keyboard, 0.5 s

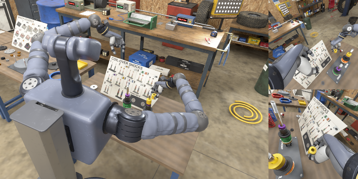R 170 754 958, -35 93 -15, -38 0 92, 14, tips 15 26 124, 15 65 125, 7 45 63, -10 43 57, -22 41 51. L -66 505 1065, 24 92 -32, -80 0 -60, 28, tips 15 -17 124, 15 -77 125, 6 -43 74, -10 -40 66, -21 -39 59. Base. Camera 1687, 3 60 80, 100 -5 0

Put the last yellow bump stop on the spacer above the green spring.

R> a74 r88 s10 x14 index 0 -1 0 ring 0 0 -1
